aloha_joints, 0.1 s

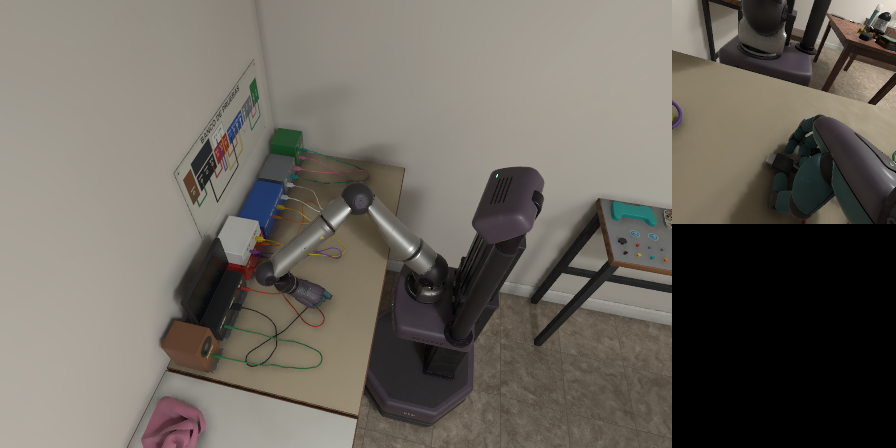R joints 9 48 47 84 163 -102 60, 413 115 -1, -9 -36 -93, -98 19 2, 16, tips 17 25 106, 17 69 108, 6 44 74, -10 40 66, -21 39 60. Torso joints 510. Base. Camera 195 763 1220, 15 -61 -78, -97 -23 0
[0.157, 0.846, 0.817, 1.458, 2.846, -1.787, 1.053, 0.17, 0.017, 0.025, 0.106, 0.017, 0.069, 0.108, 0.006, 0.044, 0.074, -0.010, 0.040, 0.066, -0.021, 0.039, 0.060, 0.510, 0.000, 0.000, 0.000]

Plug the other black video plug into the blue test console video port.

[0.183, 0.867, 0.834, 1.449, 2.868, -1.775, 1.118, 0.17, 0.017, 0.025, 0.106, 0.017, 0.069, 0.107, 0.006, 0.044, 0.073, -0.010, 0.040, 0.066, -0.021, 0.039, 0.059, 0.510, 0.000, 0.000, 0.000]
